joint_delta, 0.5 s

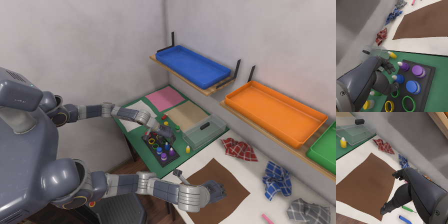R joints 10 48 42 97 -4 -109 -50, 479 -432 162, 0 0 -100, 100 0 0, 96, tips 15 -12 123, 21 106 124, 4 106 125, -13 107 122, -28 104 102. L joints 14 57 -72 85 38 -69 25, 525 -53 77, 2 3 -100, -79 61 0, 33, tips 15 -22 124, 24 -70 125, 6 -70 125, -10 -40 66, -21 -39 60. Torso joints 521. Base. Camera 233 -584 915, 37 62 -69, 82 -56 -6

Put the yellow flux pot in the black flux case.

L488540535518532448502501i500500500m500500500l500500500 B500500500
